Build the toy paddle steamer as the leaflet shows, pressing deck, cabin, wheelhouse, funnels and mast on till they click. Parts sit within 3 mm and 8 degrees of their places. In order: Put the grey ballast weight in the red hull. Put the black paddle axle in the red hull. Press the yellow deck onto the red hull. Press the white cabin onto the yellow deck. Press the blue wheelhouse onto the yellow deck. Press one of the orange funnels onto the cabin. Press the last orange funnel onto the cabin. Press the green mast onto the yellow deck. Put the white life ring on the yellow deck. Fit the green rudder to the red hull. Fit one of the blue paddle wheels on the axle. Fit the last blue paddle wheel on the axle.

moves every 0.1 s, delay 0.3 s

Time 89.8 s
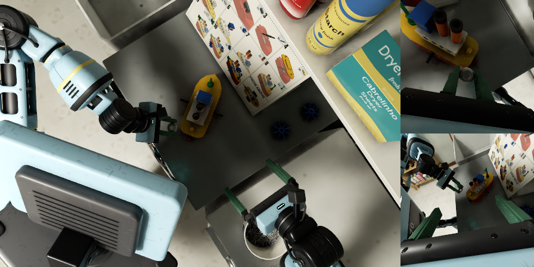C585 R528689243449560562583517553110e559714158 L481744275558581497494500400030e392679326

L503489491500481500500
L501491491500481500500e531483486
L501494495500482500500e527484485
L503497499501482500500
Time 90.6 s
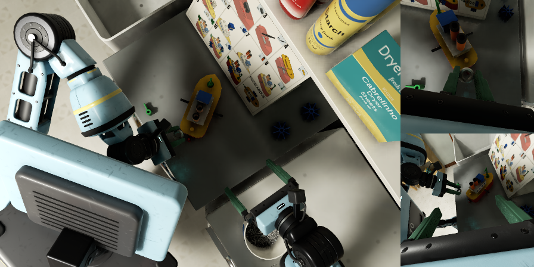C585 R528690243449560562583517553110e559714158 L486736269552581528547500412030e418668317

L514514510500483500500e523506489
L512518508500486500500
L508517505500491500500
L502514502
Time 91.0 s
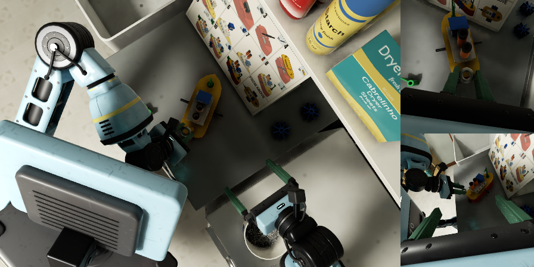C585 R528689243449560562583517553110e559714158 L491739273542581541570500428030e428669313

L500508500
hold
hold
L500500500
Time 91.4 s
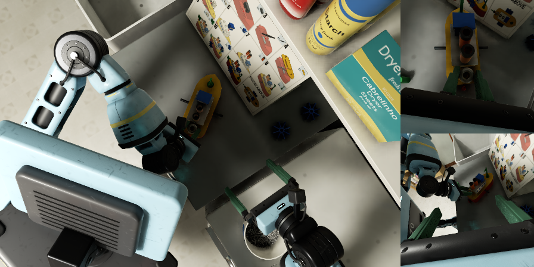C585 R528689243449560562583517553110e559714158 L495746275536581546579500439030e435673311

hold
L500503501
L500505501
L500506500
L500505500
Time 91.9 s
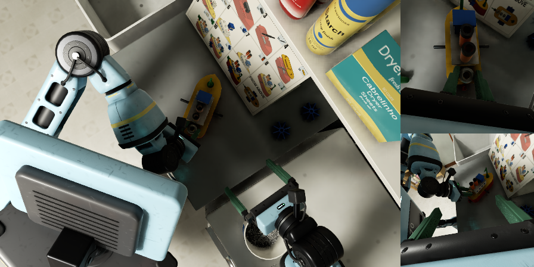C585 R528689243449560562583517553110e559714158 L495746275536581546579500439030e435674311

L500505500
L500506500
L500506500
L500506500
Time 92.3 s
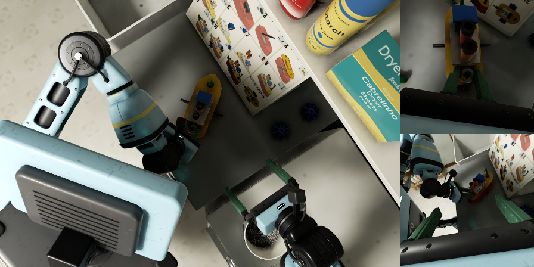C585 R528689243449560562583517553110e559714158 L495749275536581546579500439030e436675311

L500505500
L500504500
hold
L500501500
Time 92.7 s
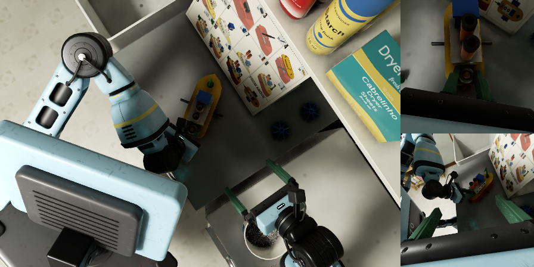C585 R528689243449560562583517553110e559714158 L495752275536581546579500439030e436677311

hold
hold
L500501500500500501514
hold
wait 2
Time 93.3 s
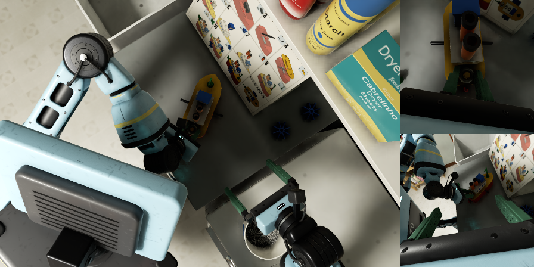C585 R528689243449560562583517553110e559714158 L495752275536581546579500439030e437678311

L499496499e500493497
L496488495e499489496
L493480493500502500500
L488475494500507500500
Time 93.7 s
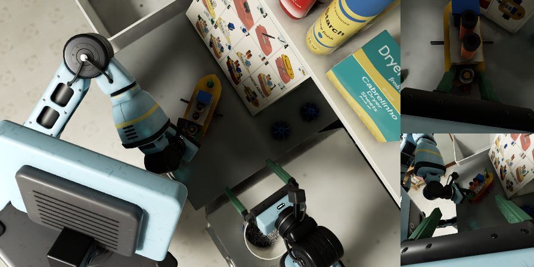C585 R528689243449560562583517553110e559714158 L495752275535581546579501439044e437678311

L484475498500513500497
L482482504500519500500
L482490510500522500500e451496523
L484495513499524500500e445503523
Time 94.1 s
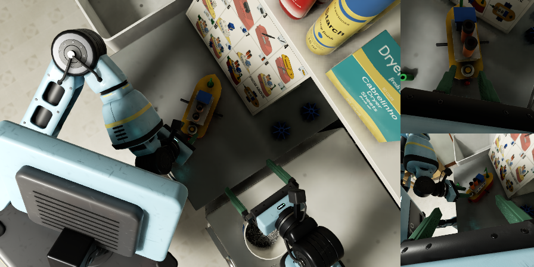C585 R528689243449560562583517553110e559714158 L491743273539581544574501433044e434672311

L488497513499524500500e444508521
L491498514500524499500e445512517
L491499514500524499500e446513512
L488499512499524500500
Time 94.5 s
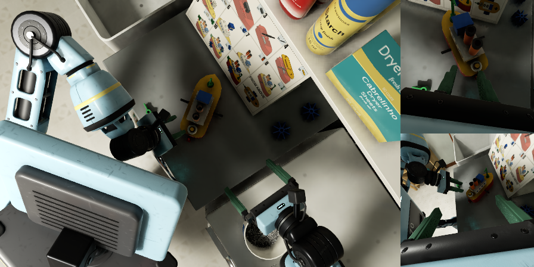C585 R528689243449560562583517553110e559714158 L484739277551581528548500412041e414670320

L484500510499524501500
L481500508500524500500
L480500507500524499500
L481500507500524499500
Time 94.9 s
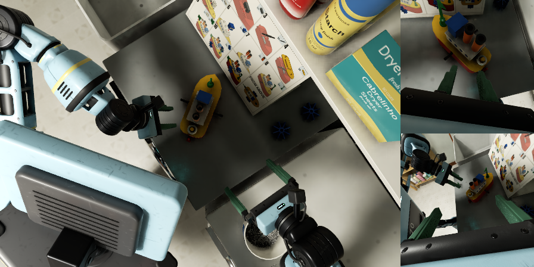C585 R528689243449560562583517553110e559714158 L479738283558581508514500401041e390676325

L482500509500524500500
L484501510500524500500e475510494
L484502511500524500500
L483502512501524500500
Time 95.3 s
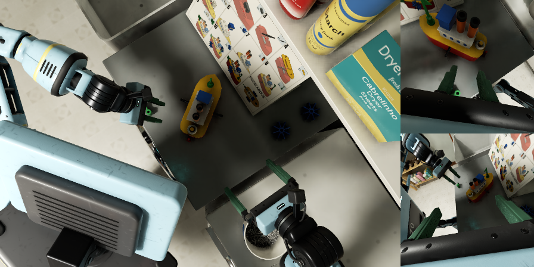C585 R528689243449560562583517553110e559714158 L470739287557581487478500402041e369683325

L482502512500524500500
L481504512500525500500
L482509512500525499500
L484516510500524500500
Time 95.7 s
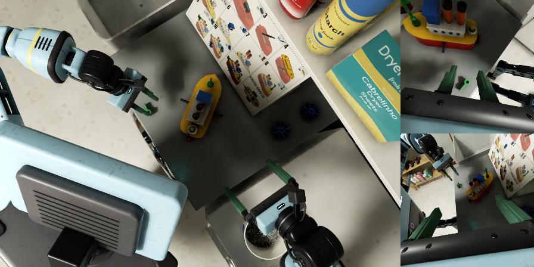C585 R528689243449560562583517553110e559715158 L463739292549581468446500416041e360688322

L488519505501521500500
L494517500501516500500
L498512497500510500500
L500506498
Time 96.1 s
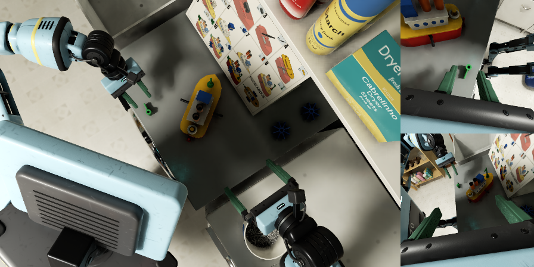C585 R528689243449560562583517553110e559714158 L455744296535581452420500441041e358693322

hold
hold
L502507497e505498501
L504514494e507498502
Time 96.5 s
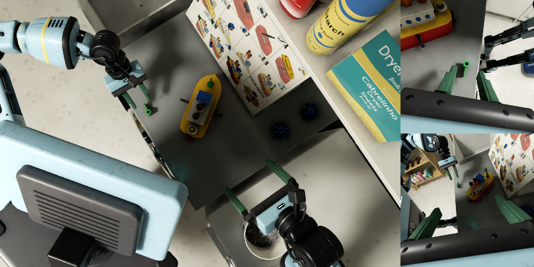C585 R528689243449560562583517553110e559714158 L455748296529581448413500451041e361694324

L505519492501501500500
L505521491
L505519492
L504516493
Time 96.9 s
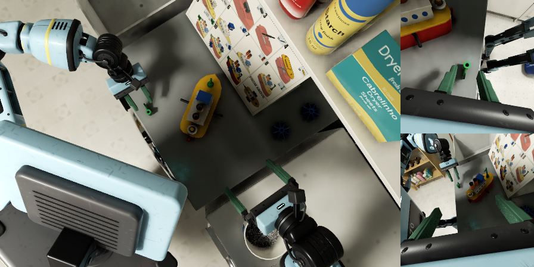C585 R528690243449560562583517553110e559714158 L456752294529581448413500451041e363693324

L503512494
L502507496
L501503498
hold
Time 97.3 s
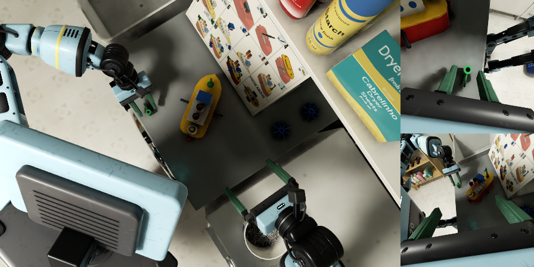C585 R528689243449560562583517553110e559714158 L458760291528581449412500452041e367695326

L500500500
L500500500500500500466
hold
hold
hold
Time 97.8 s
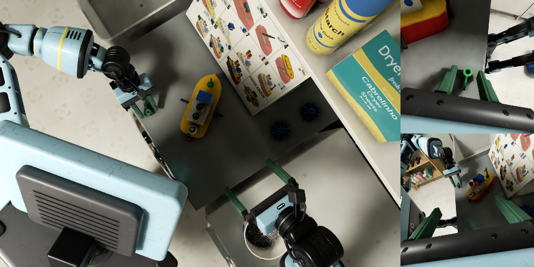C585 R528689243449560562583517553110e559714158 L458761290528581449412500452041e368695326

hold
hold
hold
hold
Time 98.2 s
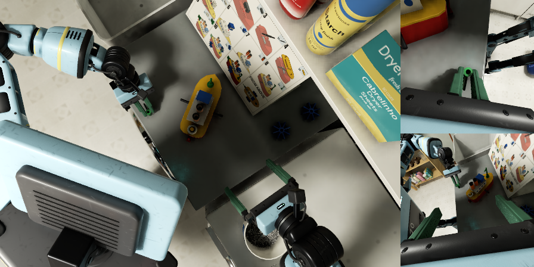C585 R528689243449560562583517553110e559714158 L458761290528581449412500452016e368695326

L500490500
L500478500500499500500
L501468501500491500500
L503463501499482500500e480490493
L504462501499477500500e479490492
L505466500500476500500e484489492
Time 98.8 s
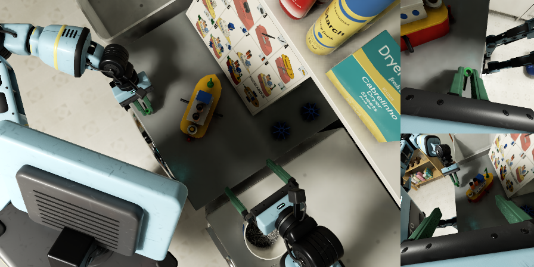C585 R528689243449560562583517553110e559714158 L458755290529581450414500450016e367694326

L508471498500475500500
L511473495500475500500
L514477493499475500500e505492501
L516483490499475500500
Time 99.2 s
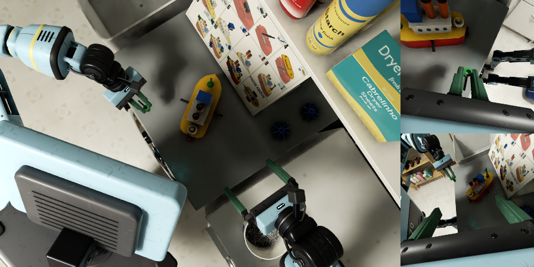C585 R528690243449560562583517553110e559714158 L460740290545581463436500423016e359690322

L519488490500474501500e525485506
L521491490500474501500e532482507
L523494490500474500500
L523496490500474500500
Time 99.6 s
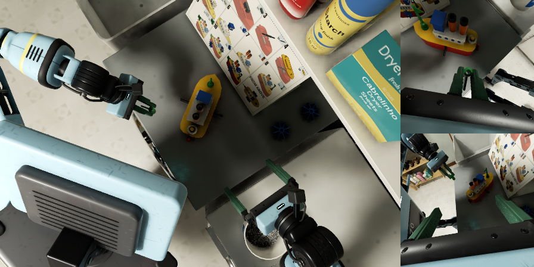C585 R528689243449560562583517553110e559714158 L466731287556581482469500405016e361685322

L521497489500474500500
L519498487500474500500
L516500486500475500500e555474489
L513502485500474500500e557475483
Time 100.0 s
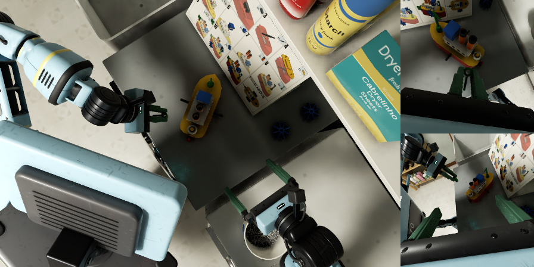C585 R528689243449560562583517553110e559714158 L476728282558581504507500400016e378676325

L513504485500474500500e558479479
L514505485500474500500e558484476
L515509486500475500500e556490473
L515514486500475500500e555496470
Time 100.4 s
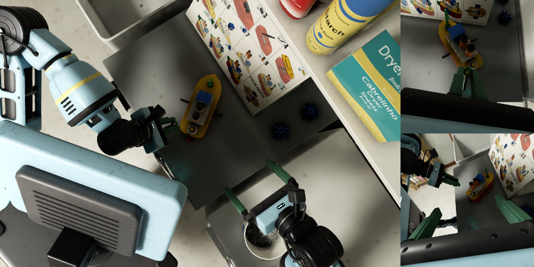C585 R528690243449560562583517553110e559714158 L483729275553581526544500410016e402665320

L513520489500475500500
L510526491500475500500
L506531495501476500500
L501533498501479500500
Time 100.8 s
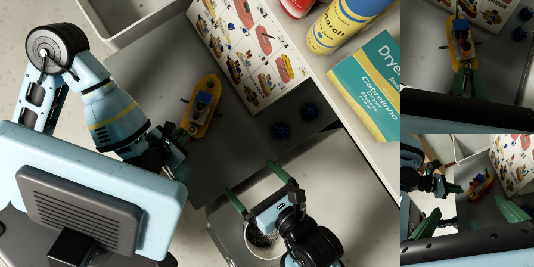C585 R528689243449560562583517553110e559714158 L490733269539581543574500433016e427661309

L499527500500488499500e518516492
L499519501e508509497
L500509500
L500503500
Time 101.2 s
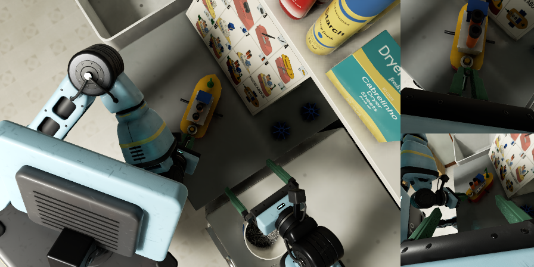C585 R528690243449560562583517553110e559714158 L491747267523581554592501460016e445668300

hold
hold
hold
L500502499500499501500
L499505499500498501500
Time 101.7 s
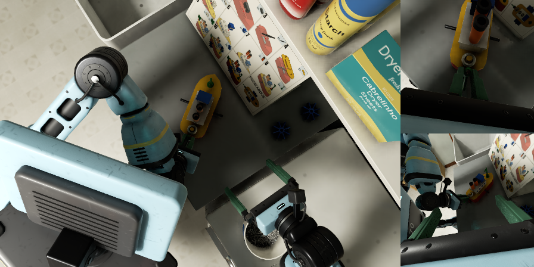C585 R528689243449560562583517553110e559714158 L491750267523581554592500461016e447670299

L499506500
L500505500
L500505500
L500506500
L500506500
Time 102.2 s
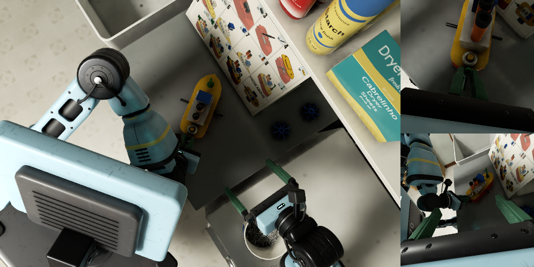C585 R528689243449560562583517553110e559714158 L491752267521581555593501463016e448672299

L500506500
L499506500
L499506500
L500505499
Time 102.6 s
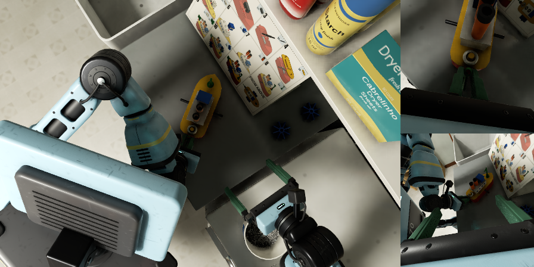C585 R528689243449560562583517553110e559714158 L491755267521581555593501463016e449673299

L500505500
L500506500
L500506500
L500506500
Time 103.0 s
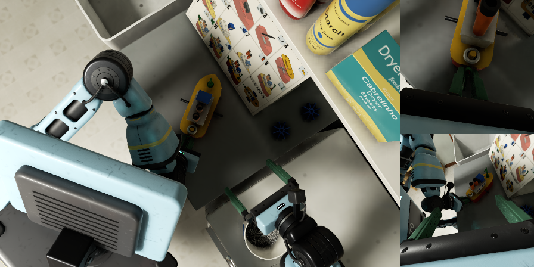C585 R528689243449560562583517553110e559714158 L491757267521581555593501463016e449675298

L500505500
L500503500
hold
hold
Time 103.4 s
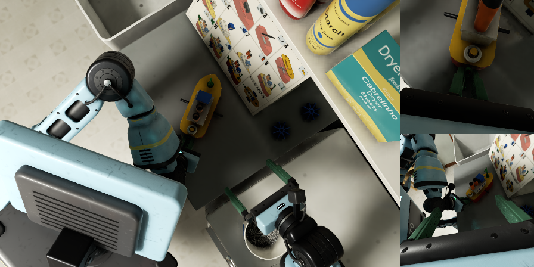C585 R528689243449560562583517553110e559714158 L491760267521581555593500463016e450677298

R505505508501499498500 L500502500500500500515
R511510516503499496500 L500500500
R520516522504501493500 L499491498
R528520524506504490500 L498480494500500500540e496484497
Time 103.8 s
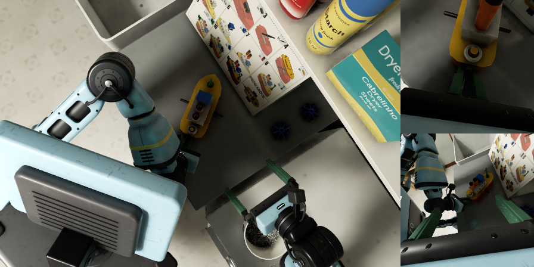C585 R528690243449560562583516553110e559714158 L491760267522581555593500463018e450677298

R535522526507509487500 L498469490500502500540
R540522526507514486500 L503462489501505500540
R541517525506518487500 L519463494503509499527
R539512522506520488500 L536470499504513498500
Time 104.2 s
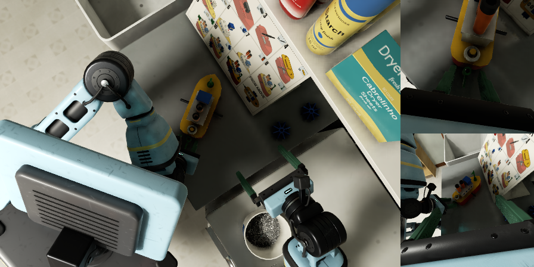C585 R538697253458561568586502551110e559717161 L490755265522581555593500462052e450674298

R537507517505522490500 L548481504504515497500
R535503511504524493500 L552490508504517497500e502499497
R532499506503524496500 L552496509504518497500e503502498
R530497501502524499500 L551498509504518496500e504507500
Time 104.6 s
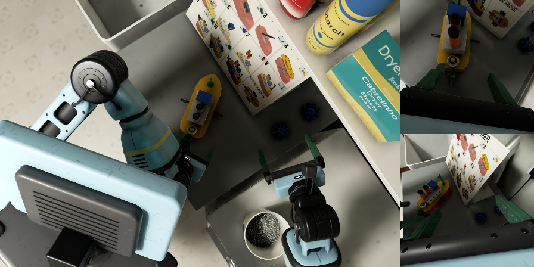C585 R555704263490560580595482526110e558719160 L501740263532578554586501448086e447666295

R527494495501524503500 L551500509504518495500e505510501
R522492490499523506500 L551501509504518495500e505511501
R517489484497521509500 L551502509503518495500e506515502
R513489479496519513500 L551505509503518495500e507516501
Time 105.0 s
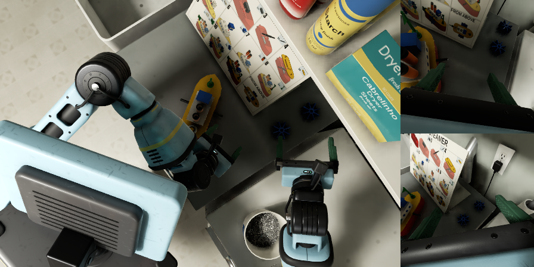C585 R569704264521557579597478491110e558719159 L523738267549573548570501428086e449667295

R510492475496517515500 L550512508503517495500
R507499473496514514500 L546520507502516495500
R504506482497509509500 L534526505501513496500
R502510492499505503500 L521529504501510496500
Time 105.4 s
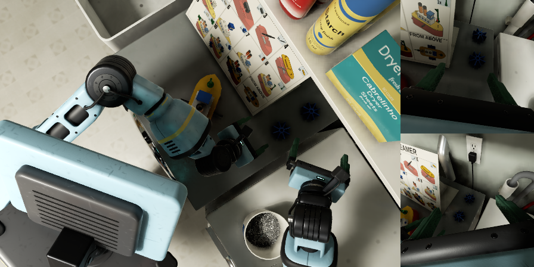C585 R576699257534565568592492462110e559714161 L546739271565567537549501413086e452673295

R500508499 L510526501501507497500e505518501
R500502500500501500500 L505518500500504498500
L502509499
L500504500500501500500
